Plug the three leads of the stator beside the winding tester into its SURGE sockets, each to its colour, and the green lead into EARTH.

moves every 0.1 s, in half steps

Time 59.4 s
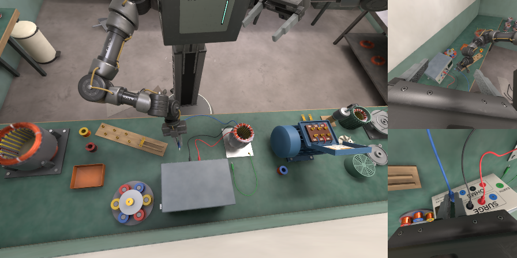C566 R501707321525585453597478511011e421642351 L554582366435550443450529582110e657565407

R558454487503500482500
R585478482501500483500
R602494479502498485500
R607498478502498485500e567518487
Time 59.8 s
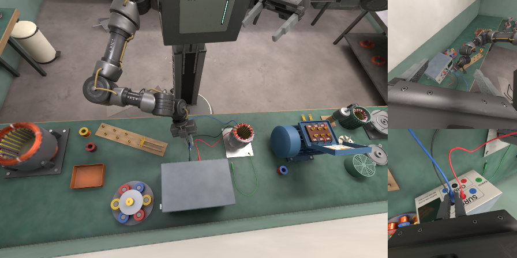C566 R517701318535582455593466510011e429642348 L554582366435550443450529582110e657565407

R599504478500500486500e565516490
R588510478500500486500e556518496
R562526478501500490500
R535538476
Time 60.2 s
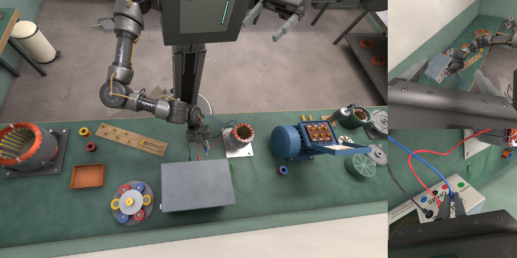C566 R534702314542579456590458510011e441646347 L554582366435550443450529582110e657565407

R513540480499500498500
R501530487499500498500
R499516494
hold
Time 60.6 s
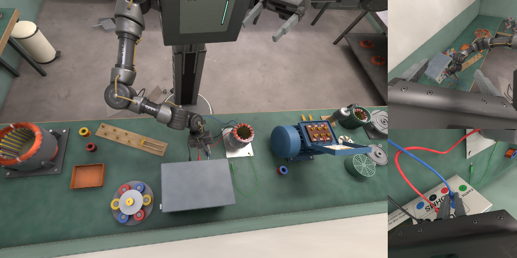C566 R537710310543579456589456510011e443649348 L554582366435550443450529582110e657565407

hold
hold
R499500494
R500500486
R502498480
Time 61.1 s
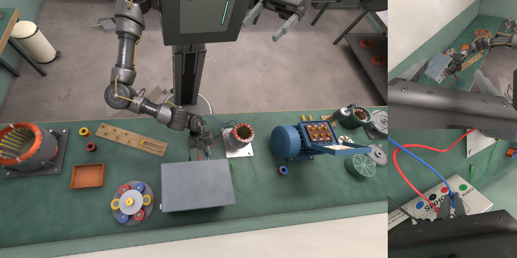C566 R537710309543579456589456510011e443649348 L554582366435550443450529582110e657565407

R501498478
R503498475
R504500472
R502498466
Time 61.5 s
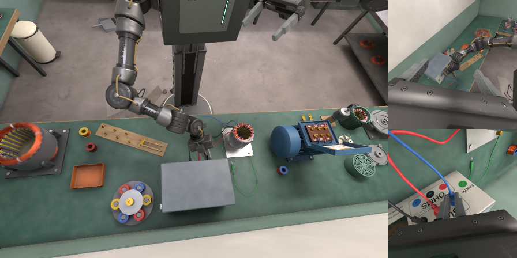C566 R537710305543579457589456510011e445648347 L554581367435550443450529582110e657565407

R503498463
R503498463
R502498473e502492496
R500498488e494496499
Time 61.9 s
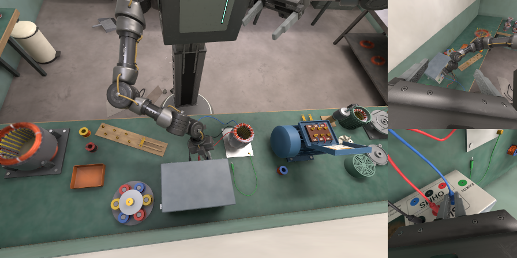C566 R538710303544580459590457511011e446646347 L554581367435550442450529582110e657565408

R499500503
R499500506
R499500506
hold
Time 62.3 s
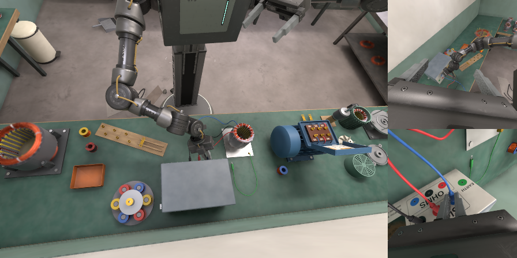C566 R538710303544579456589456510011e444647347 L554582366435550443450529582110e657565407

hold
R501498502
hold
hold
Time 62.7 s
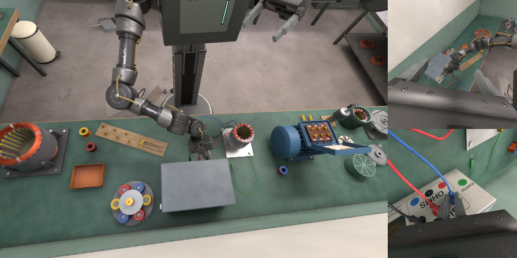C566 R538710303543579456589456510011e445647347 L554582366435550443450529582110e657565407

R499498503
R500498500
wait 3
R501500502500500500515
hold
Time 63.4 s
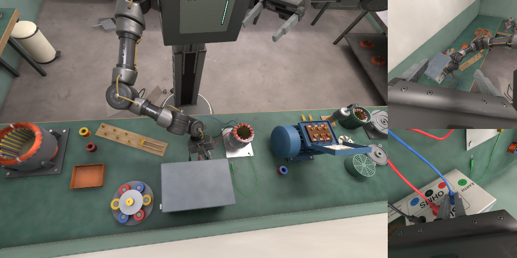C566 R538710303543579456589456510011e445647347 L554582366435550443450529582110e657565407

hold
hold
hold
R493494504
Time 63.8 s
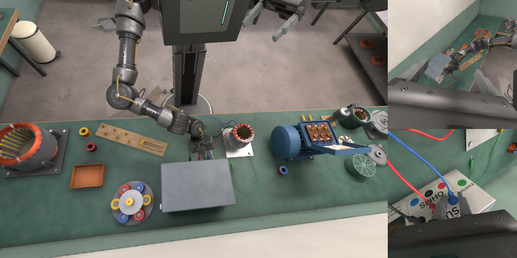C566 R538709304543579456589456510026e445647347 L554582366435550443450529582110e657565407

R489484512500500500505
R479468523
R465452531500500500512
R448440537
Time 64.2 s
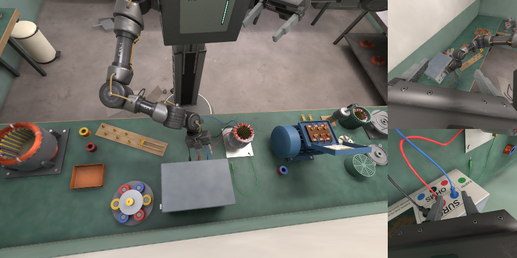C566 R532702309543579456589456510043e440645347 L554582366435550443450529582110e657565407

R434436541500500500507e435466498
R420440538e424460503
R409450531500500500507e413462512
R402456524
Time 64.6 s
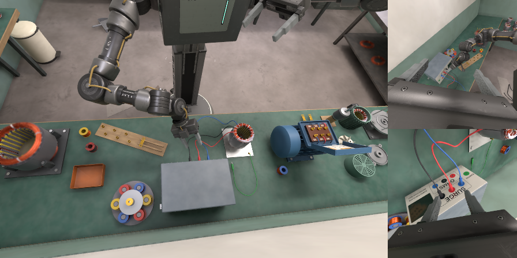C566 R515690316544578455589456510057e424638348 L554582366435550443450529582110e657565407

R399460520502500499503
R415468518
R437478513501500502500
R465488508
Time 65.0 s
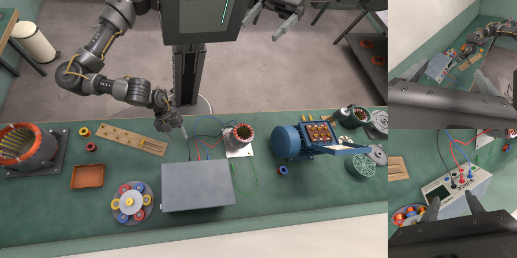C566 R500685319544578456589456510060e408632353 L553582366435550443450529582110e657565407

hold
hold
hold
hold
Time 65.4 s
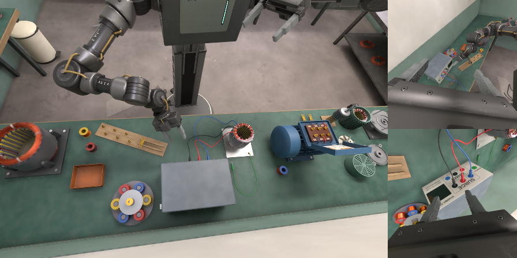C566 R499684319543579456589456510060e407632354 L554582366435550443450529582110e657565407

B500500496
B502500485
B503500470
R496502498 B505500455
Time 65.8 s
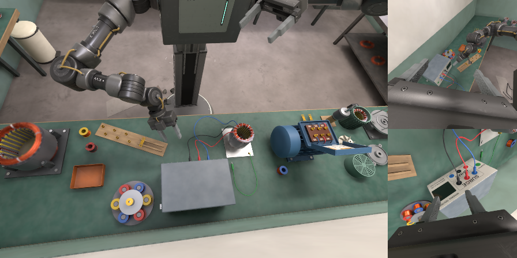C566 R491684319540579454590457505060e403632358 L549582364432550446455529584110e655565401

R494502499 L493500497 B506500443
R493500500 L492500498 B507500434
B507499428
B507499424
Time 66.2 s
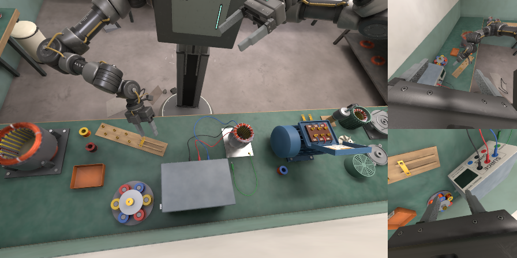C566 R463684324531579447589456487060e386631378 L529582356423550461472529592110e642565373

R501500502 B507499425
B507499430
B507499436
B506500446
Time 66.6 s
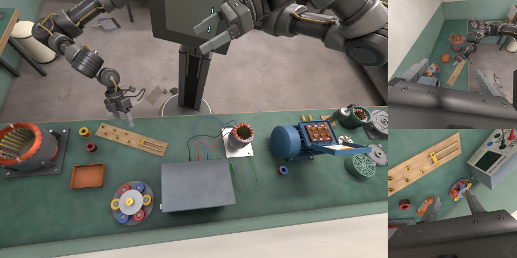C566 R438684334519579441585456469060e372632404 L508582352417550477491529595110e621565346

B504500458
B503500471
R504498500 L506498501 B501500486
R506498499 L507500500
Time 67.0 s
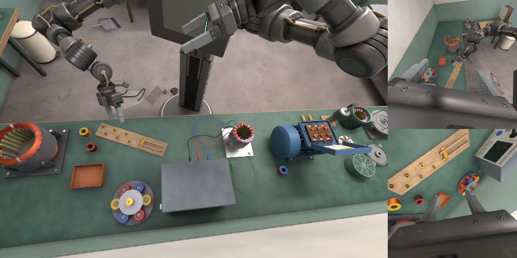C566 R429684339515579440582456463060e368632416 L501582352415550483498529596110e611565335

hold
L503500501
hold
hold
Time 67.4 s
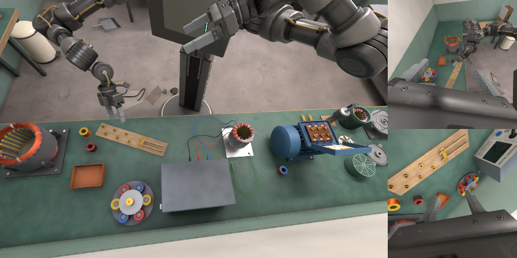C566 R430684339515579440582456463060e368632416 L501582352415550483498529596110e611565336

hold
hold
hold
L512518493508498497497
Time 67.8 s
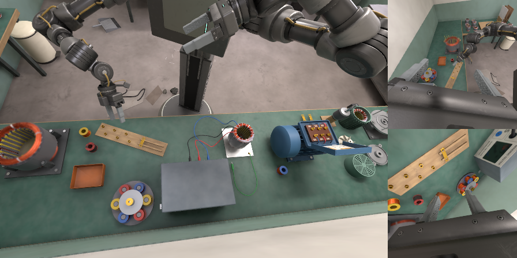C566 R430684339515579440582456463060e368632415 L501582352415550483498529596110e611565336

L523540483517494494490
L539570468532486487500
L553592457542482484488
L565606453547478480500
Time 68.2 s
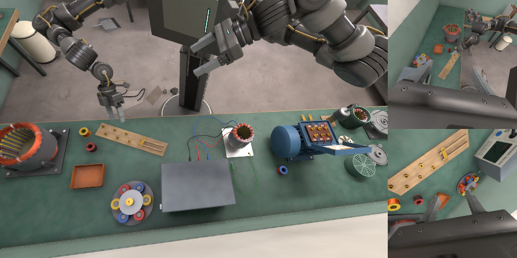C566 R430684339515579440582456463060e368632415 L510597345422561489490505599092e618575336

L566610452548476479493
L565608453547474478500
L563608454545474477492e534546517
L565608453542472474500
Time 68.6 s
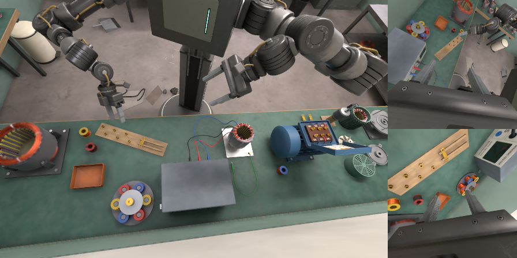C566 R430684339515579440582456464060e368632415 L524620335434575498470476592077e627587339

L566610452541468472493
L566608452540468473500
L566608452537468472492e506528501
L565606453536466471500e501512497
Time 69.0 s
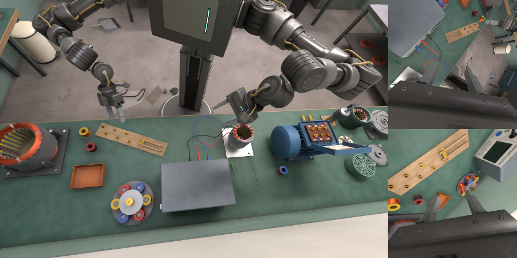C566 R430684339515579440582456463060e368632416 L536640327446584507448460576062e630595340

L565604453535466469492e493498493
L565604453532464468500e484490489
L565606453529464468493e475494483
L565604453528464466500e463496474
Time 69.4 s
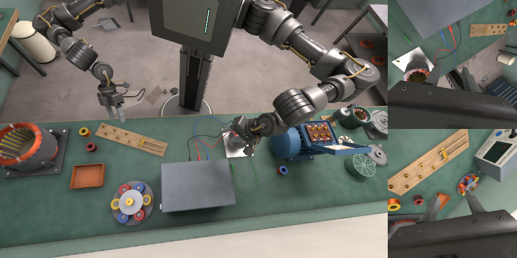C566 R430684339515579440582456463060e368632415 L551665316465592519420460545047e627594338

L566604452527464464492e451502467
L568606450524462464500e443506465
L566604452522462463492e435518463
L565602450521462461500
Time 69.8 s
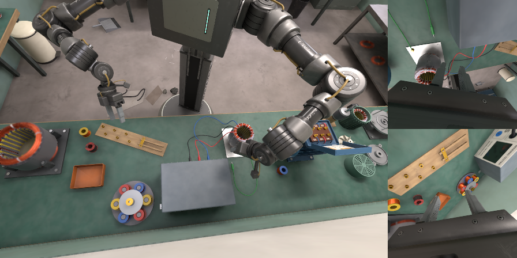C566 R430684339515579440582456463060e368632415 L564684307480594528405474519031e616596331

L562602452518464461496
L553606460514468465500
L541608467511476472500
L523608481506486482500
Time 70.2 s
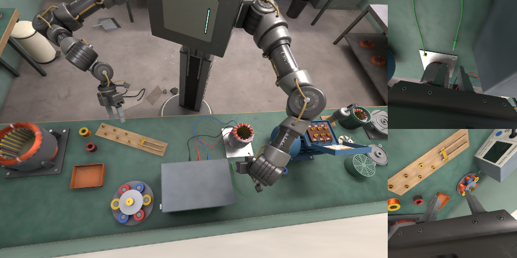C566 R430684339515579440582456463060e368632415 L577708298496593538400498493027e597609323

L506602491
L499584498
L497558499
L497530499
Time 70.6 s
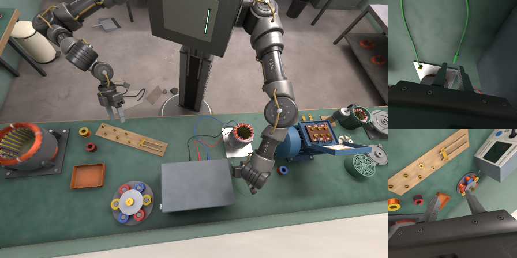C566 R430684339515579440582456463060e368632415 L577724298497593538400500492027e587623323

L497510499
hold
hold
L496514505
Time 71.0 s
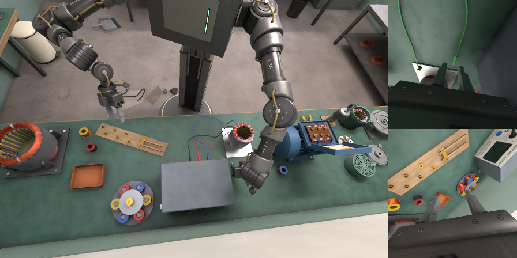C566 R430684339515579440582456463060e368632415 L577724298497593537400500492027e586624323

L492528510
L491542512
L492546510
L494540506
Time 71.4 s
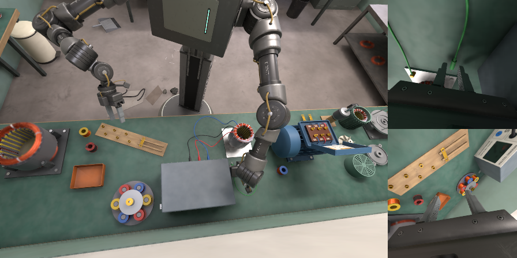C566 R430684339515579440582456463060e368632415 L575732300497593537400500492027e583629325

L497528502
hold
L500504500
hold
L500500500500500500473
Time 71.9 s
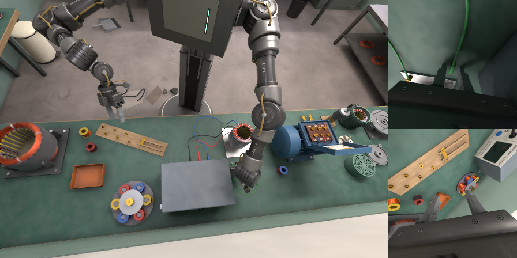C566 R430684339515579440582456463060e368632415 L575735300497593537400500492027e581633325

hold
hold
hold
hold
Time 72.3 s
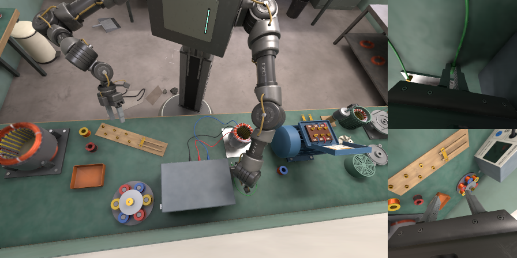C566 R430684339515579440582456463060e368632415 L575735300497593537400500492011e581633326

hold
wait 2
L500482500499498498500
L500462500499494498500
L500432500498490497500
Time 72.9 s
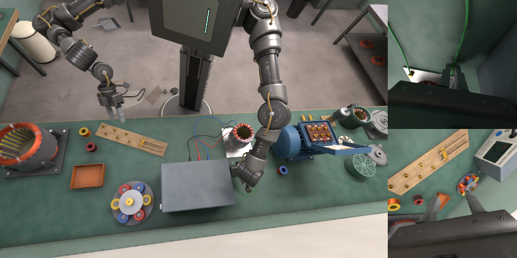C566 R430684339515579440582456463060e368632415 L575730300497593537401501489011e584629325

L502414503497484495500
L498410504493472493500
L494426509491458489500
L487450513489438486500e575468519
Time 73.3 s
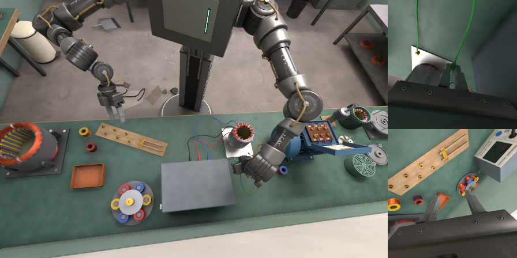C566 R430684339515579440582456464060e368632415 L574714301495595530406506466011e601616325

L483474518488422484500e571486527
L481486519486412485500e568498530
L481488519485408488500e561504530
L482488521486406492500e556506529
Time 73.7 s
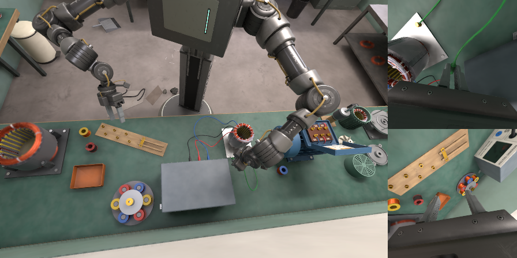C566 R430684339515579440582456463060e368632415 L571711304492598517438508422011e614615331

L480488522485404495500
L480490522488404500500
L479490520490404504500
L478492518493406507500
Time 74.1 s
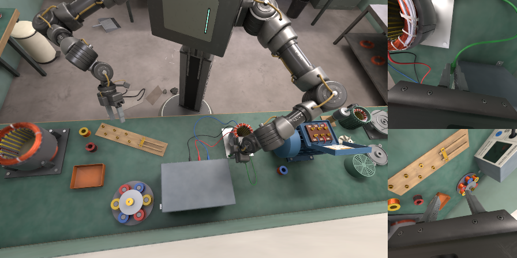C566 R430684339515579440582456463060e368632416 L566708309486599499510500400011e624617337

L474496519492408510500
L471502518492406514500e519512516
L467506518493406519500
L467508518496408524500
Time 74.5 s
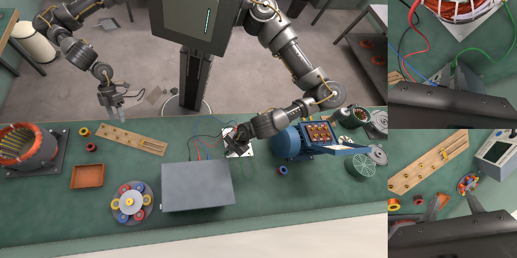C566 R430684339515579440582456463060e368632415 L560709312482597482570500428011e628620341

L466510517495410526500
L466512514497412530500
L467514511498416532500
L471526499498424532500
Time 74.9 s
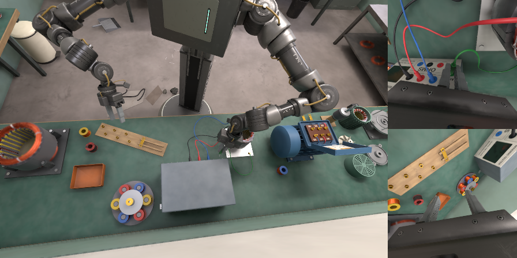C566 R430684339515579440582456463060e368632415 L553711315478592467597517481011e628627343

L477536486499436529500e496536512
L486536481499454522500e499528510
L492526484500472514500e498520508
L497514492500488507500
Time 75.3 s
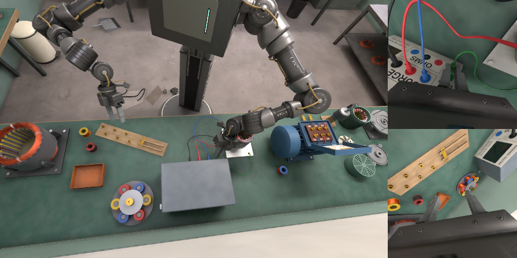C566 R430684339515579440582456463060e368632416 L550718311476588460595530510011e627633345

L498504497499496503500
hold
hold
L500500493
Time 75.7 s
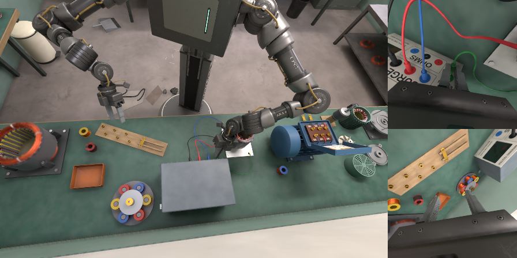C566 R430684339515579440582456463060e368632416 L550718311476588460595531510011e627634346

L500498486
L502498480
L502500477
L503500475
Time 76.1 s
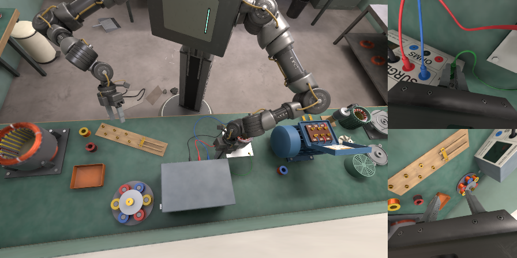C566 R430684339515579440582456463060e368632416 L550718307476588460595531510011e627634345

L503498470
L502498466
L503498463
L503498467
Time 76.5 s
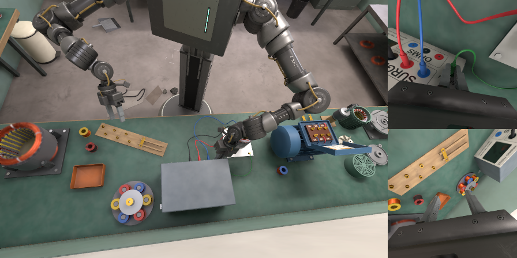C566 R430684340515578440582456464060e368632416 L550718305475589463595531510011e626633344

L504498472
L501498487
L500500500
L500500504
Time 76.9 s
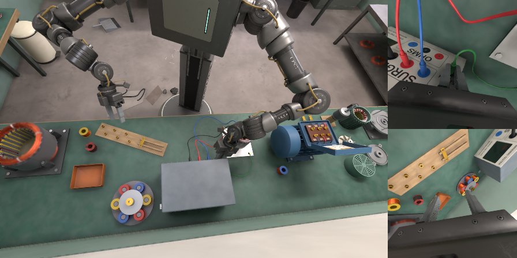C566 R430684339515579440582456463060e368632416 L550718305476588460595531510011e626633344

hold
hold
L498500504500500500515
hold
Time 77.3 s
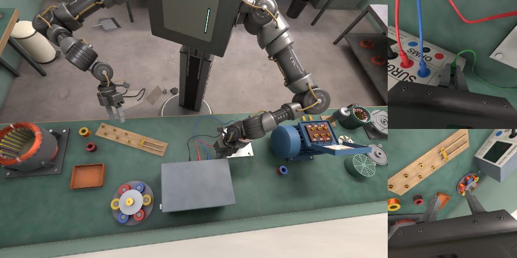C566 R430684339515579440582456463060e368632415 L550718305476588459595531510011e626634345

hold
hold
L501498502
hold
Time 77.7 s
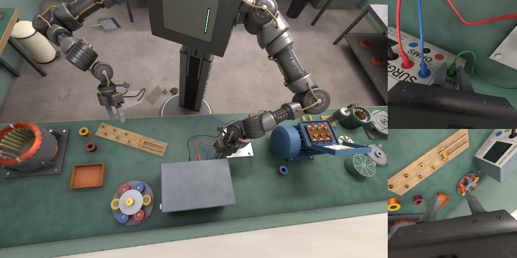C566 R430684339515579440582456463060e368632416 L550718305476588460595531510026e626634345

hold
L502490503
L506478510500500500505
L508456521497504499500e517472501
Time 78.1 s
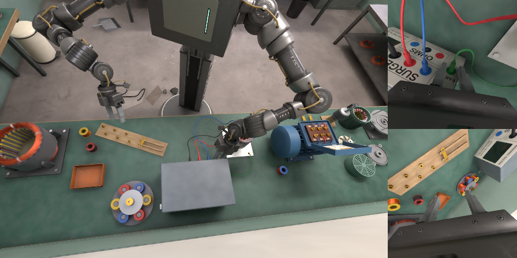C566 R430684339515579440582456463060e368632416 L551715307476588460595531510031e627633345

L512438530493508497514e525462503
L514420538488514496500
L515412543484518493512
L520410544481520493500
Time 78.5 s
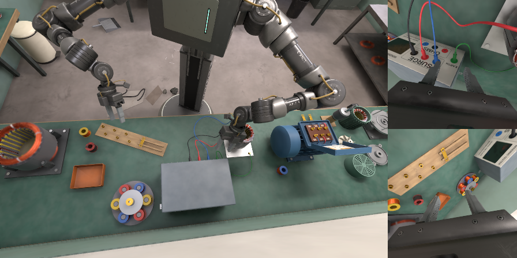C566 R430684339515579440582456463060e368632416 L554698315474585454596528497056e634624347

L524418542483520492504
L523436533487516494500
L515458521491512496500
L509480511
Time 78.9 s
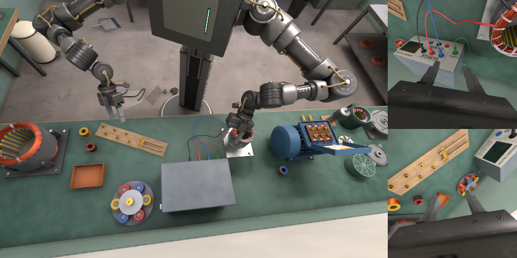C566 R430684339515579440582456464060e368632416 L558686321472582449596523485060e640618351

hold
hold
hold
hold
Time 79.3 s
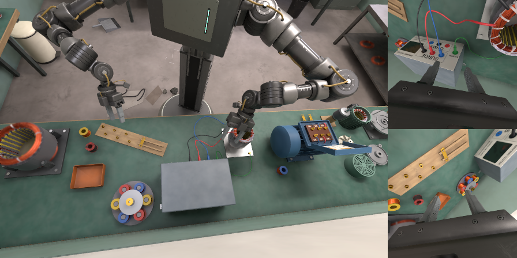C566 R430684339515579440582456463060e368632416 L558686321472582450596523485060e640617351

hold
hold
hold
hold
